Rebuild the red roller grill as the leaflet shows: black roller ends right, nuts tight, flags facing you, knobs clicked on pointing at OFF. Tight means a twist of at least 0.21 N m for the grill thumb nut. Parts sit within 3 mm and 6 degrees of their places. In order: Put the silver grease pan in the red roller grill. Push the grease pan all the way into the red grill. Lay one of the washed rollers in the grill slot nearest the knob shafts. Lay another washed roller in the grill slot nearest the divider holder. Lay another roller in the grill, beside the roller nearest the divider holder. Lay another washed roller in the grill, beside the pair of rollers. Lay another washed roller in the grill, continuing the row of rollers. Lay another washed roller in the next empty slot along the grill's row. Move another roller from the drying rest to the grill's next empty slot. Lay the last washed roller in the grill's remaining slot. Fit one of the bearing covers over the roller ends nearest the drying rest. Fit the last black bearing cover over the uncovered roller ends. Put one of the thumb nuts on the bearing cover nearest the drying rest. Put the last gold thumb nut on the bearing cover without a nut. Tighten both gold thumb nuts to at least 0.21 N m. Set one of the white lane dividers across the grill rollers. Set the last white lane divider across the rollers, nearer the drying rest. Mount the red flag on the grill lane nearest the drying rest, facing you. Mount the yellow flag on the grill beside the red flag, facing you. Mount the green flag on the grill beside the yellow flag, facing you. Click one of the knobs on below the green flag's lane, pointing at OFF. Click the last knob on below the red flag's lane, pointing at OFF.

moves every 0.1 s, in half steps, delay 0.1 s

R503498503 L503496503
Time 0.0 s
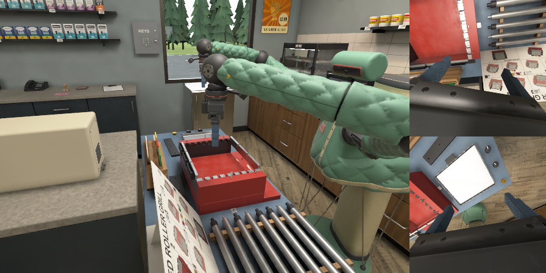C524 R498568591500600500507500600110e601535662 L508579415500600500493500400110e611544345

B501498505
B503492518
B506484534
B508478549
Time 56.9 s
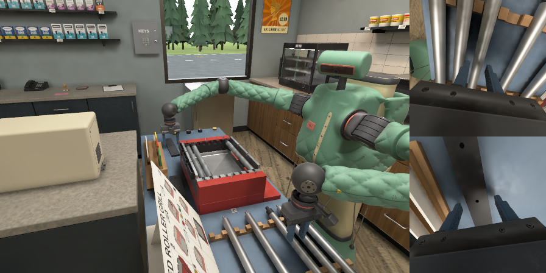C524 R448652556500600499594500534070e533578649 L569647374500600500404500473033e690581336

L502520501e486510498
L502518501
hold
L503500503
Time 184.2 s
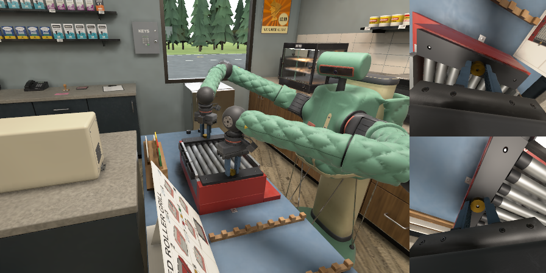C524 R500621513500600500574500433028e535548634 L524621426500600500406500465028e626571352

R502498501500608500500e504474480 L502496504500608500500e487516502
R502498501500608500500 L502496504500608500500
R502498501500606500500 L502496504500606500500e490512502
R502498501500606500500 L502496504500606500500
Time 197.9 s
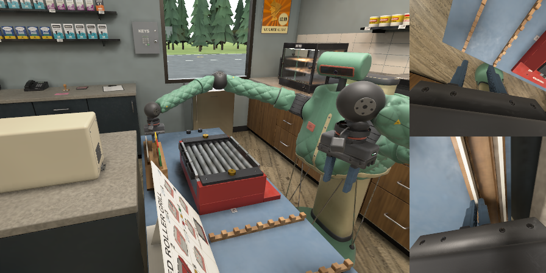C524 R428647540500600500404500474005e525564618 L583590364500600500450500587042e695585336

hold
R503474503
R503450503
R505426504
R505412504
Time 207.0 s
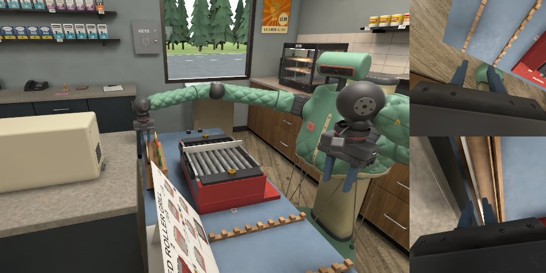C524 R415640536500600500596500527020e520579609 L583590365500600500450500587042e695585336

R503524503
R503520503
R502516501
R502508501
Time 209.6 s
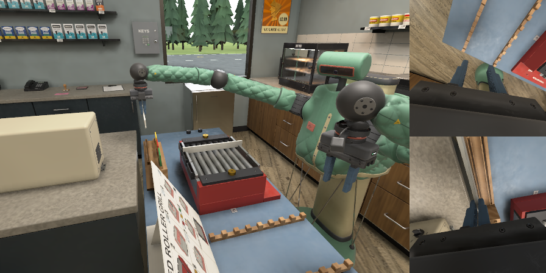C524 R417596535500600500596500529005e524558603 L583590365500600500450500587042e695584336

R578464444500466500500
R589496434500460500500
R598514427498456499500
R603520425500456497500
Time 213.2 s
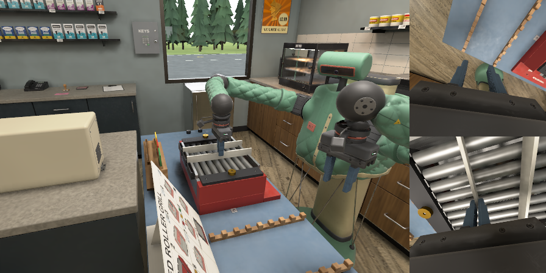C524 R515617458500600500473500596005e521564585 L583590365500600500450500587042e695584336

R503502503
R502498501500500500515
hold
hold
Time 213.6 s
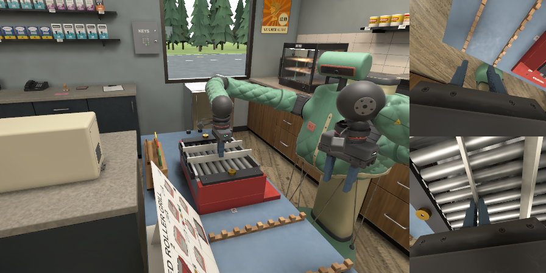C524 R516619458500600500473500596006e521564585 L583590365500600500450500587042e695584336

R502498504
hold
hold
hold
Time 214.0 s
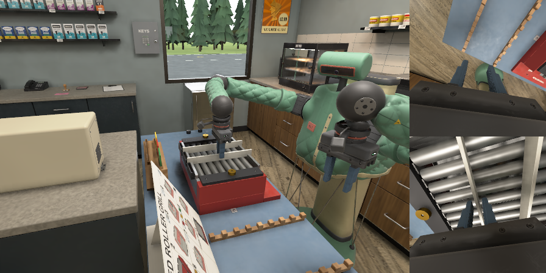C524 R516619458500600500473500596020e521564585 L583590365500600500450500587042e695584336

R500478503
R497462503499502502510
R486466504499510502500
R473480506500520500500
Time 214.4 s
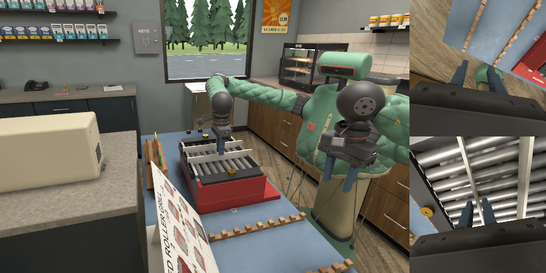C524 R515614458500600499475500597023e521563585 L583590365500600500450500587042e695584336

R455486509500530500500
R438484513500540500500e502494489
R420480515500552500500e503490487
R406476516500562500500
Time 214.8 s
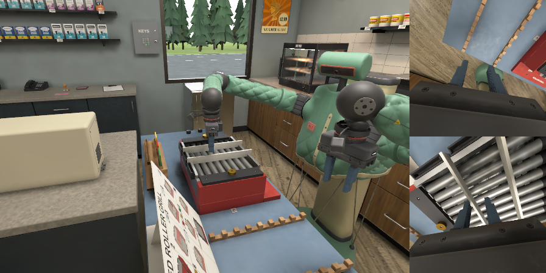C524 R503611459500600500501500600030e522560585 L583590365500600500450500587042e695584336

R391472519500574500500
R381472521499580502500
R378474521500582503500
R379478520500580503500
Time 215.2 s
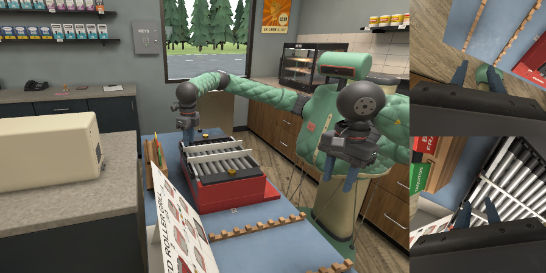C524 R478606463501600500554500584030e523558583 L583590365500600500450500587042e695584336

R389482517499574502500e503502444
R403486517500564500500
R423490515500552503500
R441500513500542503500
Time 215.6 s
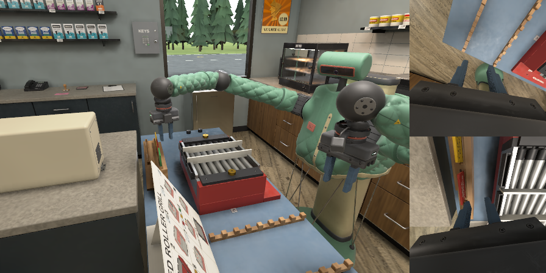C524 R455603467501600500589499545030e523557575 L583590364500600500450500587042e695584336

R457508510500530503500
R475512507502516501500
R489508504500508500500
hold
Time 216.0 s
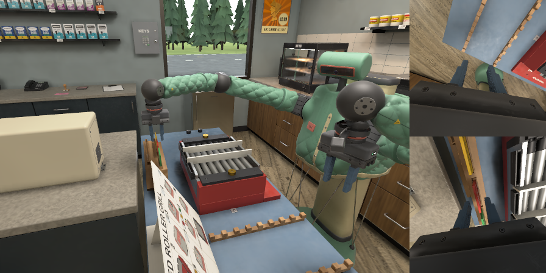C524 R447605468500600500596500528030e523559570 L583590365500600500450500587042e695584336

hold
hold
hold
hold
R502500504499500502490
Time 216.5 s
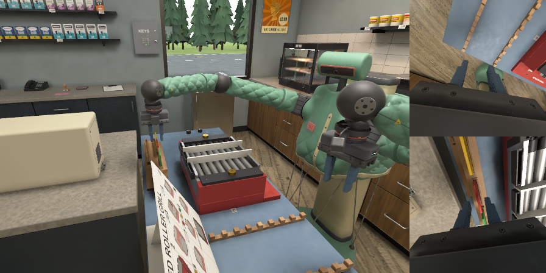C524 R447605468500600500596500526030e523559570 L583590365500600500450500587042e695584336

R502504504
R502506504
R500508503
R500508503
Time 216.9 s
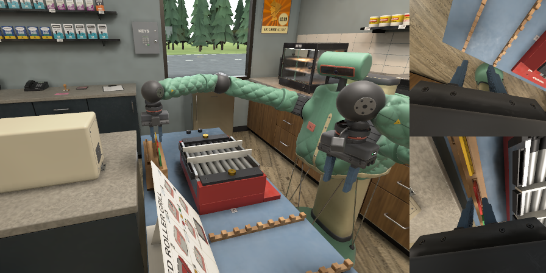C524 R447607468500600500596500526020e523560571 L583590365500600500450500587042e695584336

R503508503
R503508503
R502508504
R502508504
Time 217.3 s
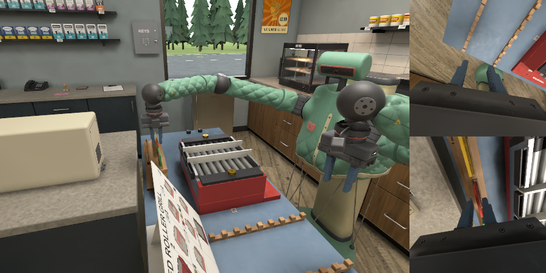C524 R446609468500600500596500526020e523561571 L583590365500600500450500587042e695584336

R502508501
R502506501
hold
R503496503500498500480
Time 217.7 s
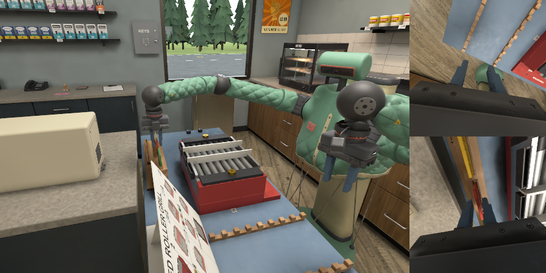C524 R446611468500600499596500526020e522562571 L583590365500600500450500587042e695584336

R503496503
R503496503500500500500
hold
hold
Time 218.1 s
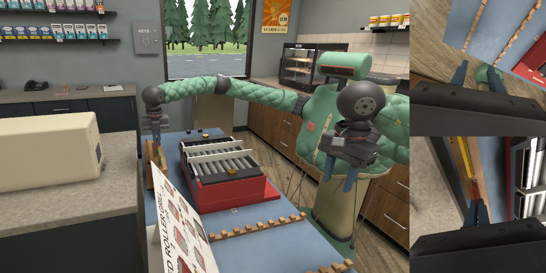C524 R447611468500600500596500527004e522562571 L583590365500600500450500587042e695584336

hold
R500480503
R504464501
R516464490
R533474478
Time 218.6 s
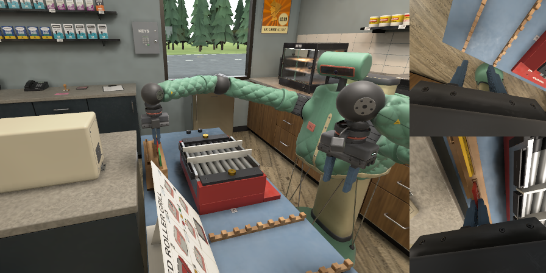C524 R447608468500600500596500527004e523561571 L583590365500600500450500587042e695584336

R553476461
R570472444
R585472433
R590476430e515484444
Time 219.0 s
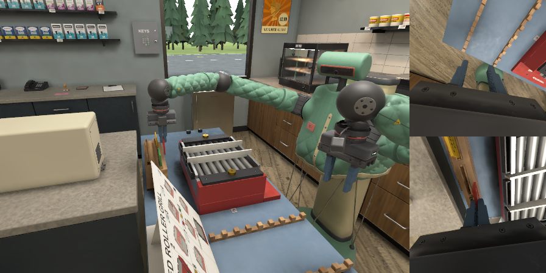C524 R457602459500600500596501527004e524557568 L583590365500600500450500587042e695584336

R593482427
R592488429
R577510439
R557526456500502500500
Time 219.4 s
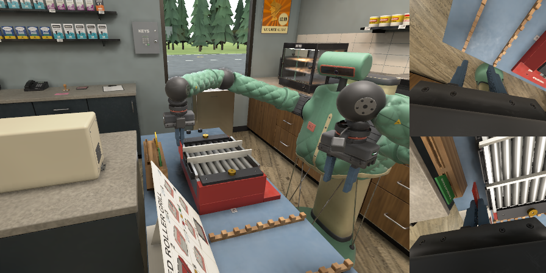C524 R474599445500600500596500527004e528552560 L583590364500600500450500587042e695584336

R530534478
R511532496
R503518503
R503502503
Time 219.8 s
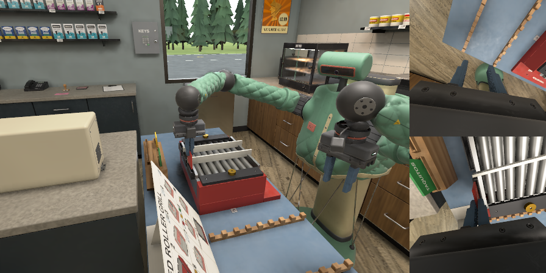C524 R484606436500600500597500526004e527554557 L583590365500600500450500587042e694584336

L503496503
R503496503
hold
hold
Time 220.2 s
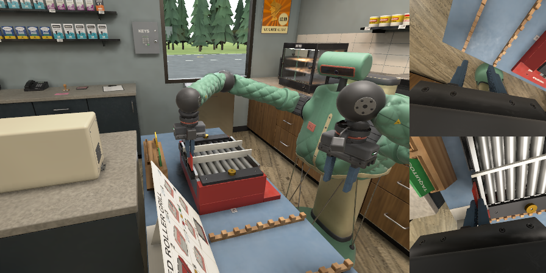C524 R485607436500600500597500526004e527555556 L583590365500600500450500587042e695584336

R499496504
R500496506
hold
hold
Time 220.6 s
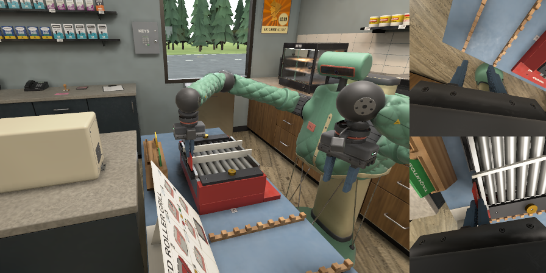C524 R484607436500600500597500526004e527555557 L583590365500600500450500587042e695584336

hold
R502498501
R503502503498498499500
R503506503
R503506503
R503506503
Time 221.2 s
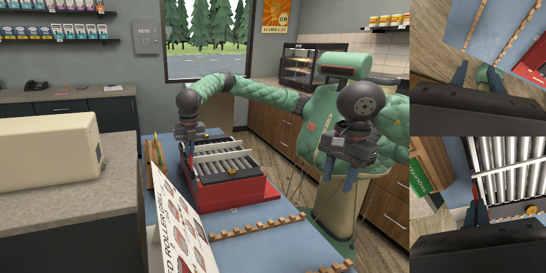C524 R484608436500600500596500527004e527556557 L583590365500600500450500587042e695584336

R503506503
R500506503
R500508503
R502508504
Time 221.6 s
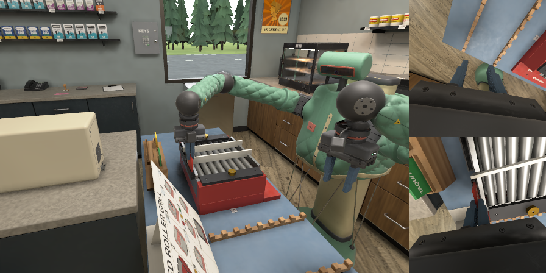C524 R485610436500600500596500527004e527557557 L583590365500600500450500587042e695584336

R503506503
R502504501
hold
R500498503500500500516
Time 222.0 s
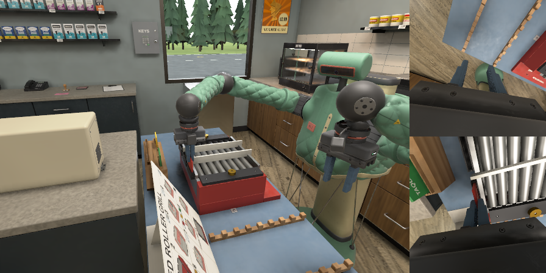C524 R485612436500600500596500527004e526558557 L583590365500600500450500587042e695584336

hold
hold
hold
R503496503
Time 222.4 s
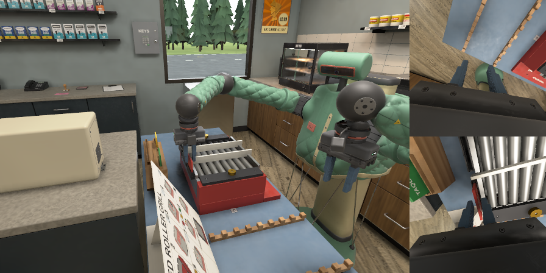C524 R484612436500600500596500527018e526558557 L583590365500600500450500587042e695584336

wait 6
R503496503
hold
hold
hold
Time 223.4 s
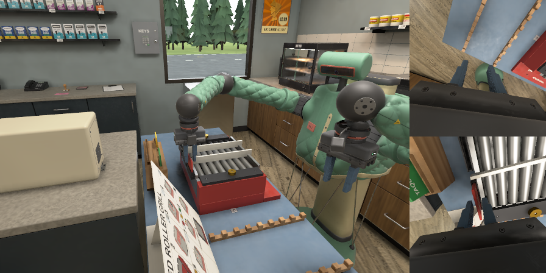C524 R485612436500600500596500527020e526558557 L583590365500600500450500587042e695584336

R500476503
R499458504500500500510
R493454518
R478462534
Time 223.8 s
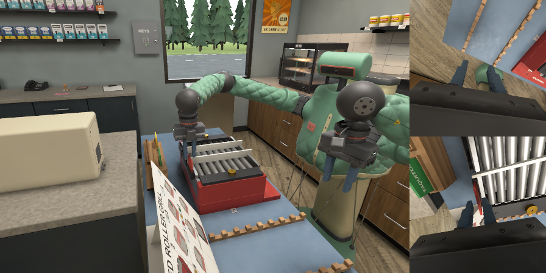C524 R484607436500600500596500527020e527556557 L583590365500600500450500587042e695584336

R454466558
R440474578e494500532
R430482590
R427486593
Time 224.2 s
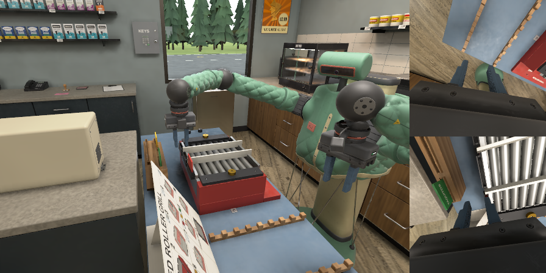C524 R473601450500600500596500527030e526553565 L583590365500600500450500587042e694584336

R427492593
R427494593
R426498594
R426500594
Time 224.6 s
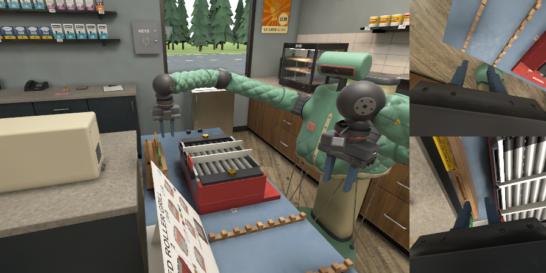C524 R457600470501600500596499527030e524555577 L583590365500600500450500587042e695584336

R432506587
R441512576e495518512
R460518552
R479520530
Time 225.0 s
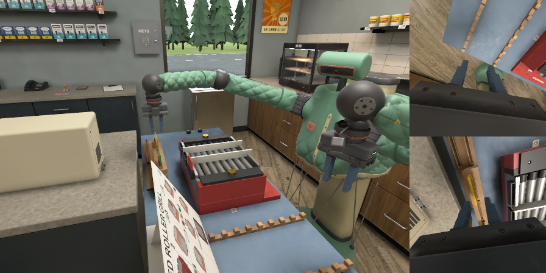C524 R443602487501600500596500527030e523558586 L583590365500600500450500587042e695584336

R492514515
hold
hold
hold
hold
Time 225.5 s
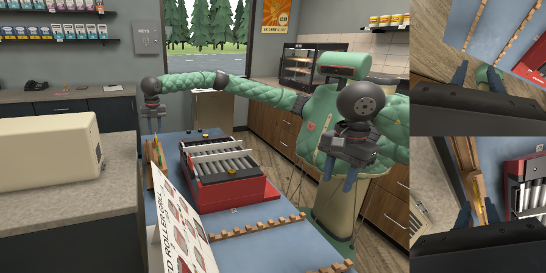C524 R441605490500600500596500527030e522559588 L583590365500600500450500587042e695584336

R500500503499500502490
R500504503
R502506504
R502508504
R500508503
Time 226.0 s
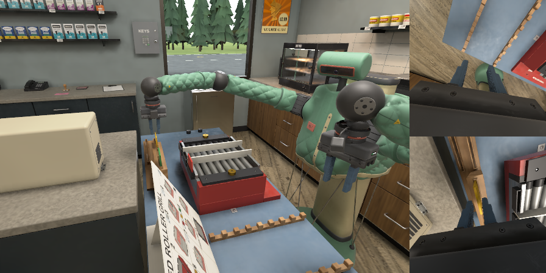C524 R440606490500600499596500527020e522560588 L583590365500600500450500587042e695584336

R502508501
R503506503
R502506504
R500508503
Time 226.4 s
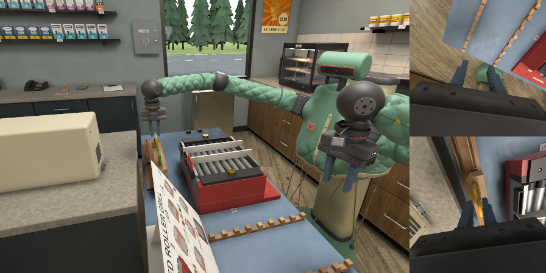C524 R440609490500600499596500527020e522561589 L583590365500600500450500587042e695584336

R502508501
R503506503
hold
hold
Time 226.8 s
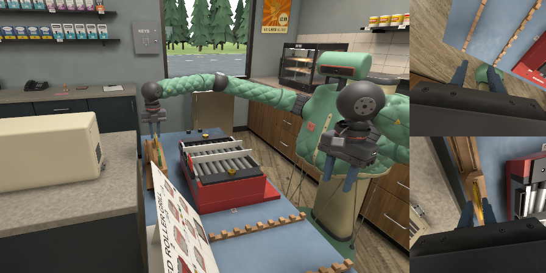C524 R440611490500600499596500527020e521562589 L583590365500600500450500587042e695584336

R502496504500500500480
hold
hold
hold
hold
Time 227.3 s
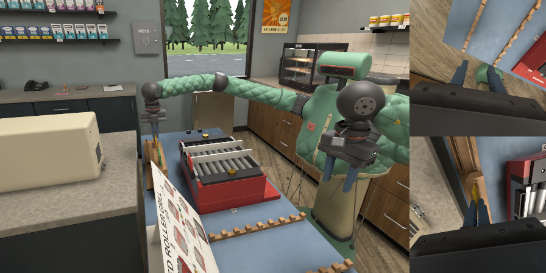C524 R440611490500600500596500527004e521562589 L583590365500600500450500587042e695584336

hold
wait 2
R502478501
R504462498
R516464490
